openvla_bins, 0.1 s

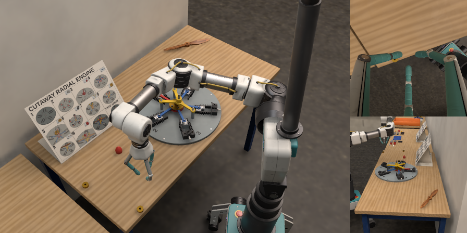R -119 223 1387, 1 65 76, 100 1 -2, 35, tips 0 -24 199, 21 13 200, -21 12 199. Base. Camera 1346, -1 -65 -76

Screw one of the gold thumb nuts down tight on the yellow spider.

124 146 130 127 115 113 51 128 128 128 128 128 128 128 128 128 128 128 128
